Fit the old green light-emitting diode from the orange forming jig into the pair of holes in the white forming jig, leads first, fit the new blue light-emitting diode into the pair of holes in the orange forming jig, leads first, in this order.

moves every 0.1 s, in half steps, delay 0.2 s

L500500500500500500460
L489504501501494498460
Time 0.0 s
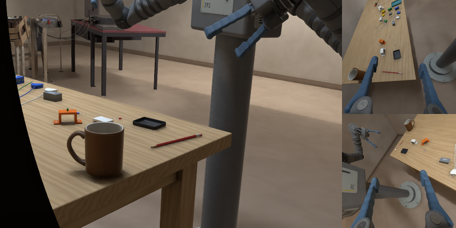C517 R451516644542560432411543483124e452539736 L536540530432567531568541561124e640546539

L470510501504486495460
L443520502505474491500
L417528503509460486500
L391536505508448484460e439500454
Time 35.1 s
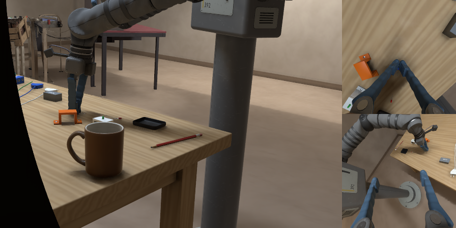C517 R451516644542560432411543483124e452539737 L434599559488599502521500598000e516501539

hold
hold
hold
L500500500
hold
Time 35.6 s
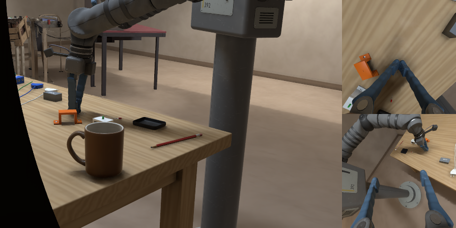C517 R451516644542560432411543483124e452539737 L434599559488599502521500598000e516501539

hold
hold
hold
L500500500500500500508
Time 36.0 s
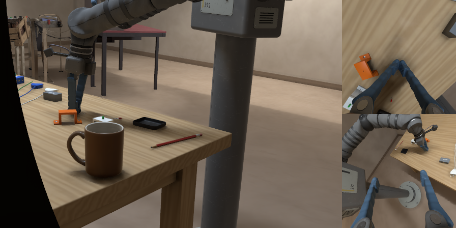C517 R451516644542560432411543483124e452539737 L434599559488599502521500598000e516501539

hold
hold
hold
hold
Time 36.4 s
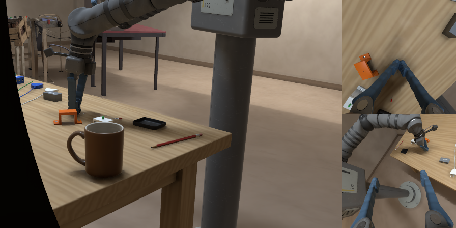C517 R451516644542560432411543483124e452539737 L434599559488599502521500598000e516501539

hold
L500498500
L503496500501500498500
L508492496500500494500
L514492496497500487500
L517492496497500482500
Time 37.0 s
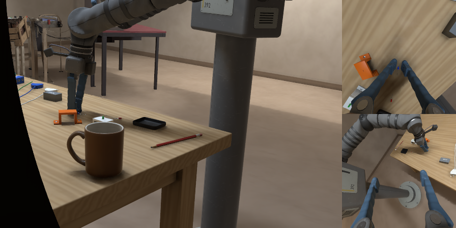C517 R451516644542560432411543483124e452539737 L434599559488599502521500598014e516501539

L515494497495500481500
L513496497497500485500
L507498498498500490500
hold
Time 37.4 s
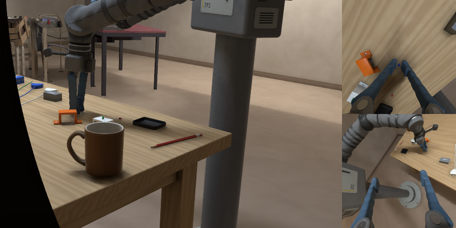C517 R451516644542560432411543483124e452539736 L436598558496600501521500598014e514500541

hold
hold
hold
L503500500500500500486
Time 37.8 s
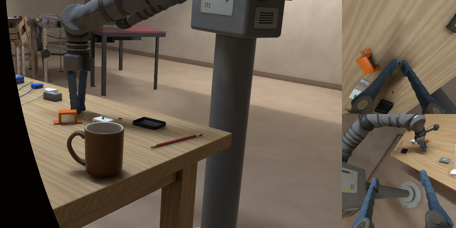C517 R451516644542560432411543483124e452539736 L437597558500600500521500598014e512500543

L507502501
L508504499
L507504501
L504504501
L502504501
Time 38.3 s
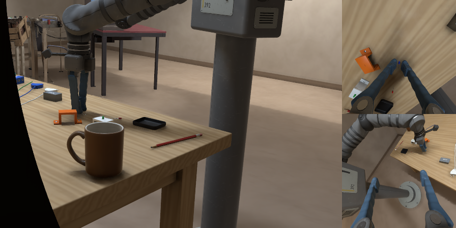C517 R451516644542560432411543483124e452539737 L438598558500600500521500598013e513499543

hold
L500504500
hold
hold
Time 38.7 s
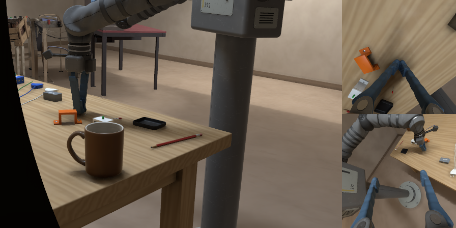C517 R451516644542560432411543483124e452539737 L438598558500600500521500598000e513500542

L500502500
L500504500
hold
L500504500
hold
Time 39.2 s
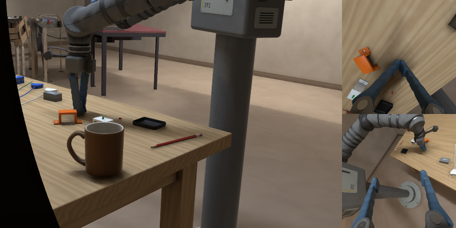C517 R451516644542560432411543483124e452539737 L438599558500600500521500598000e513500542

L500504500
hold
L500506500
L500500500
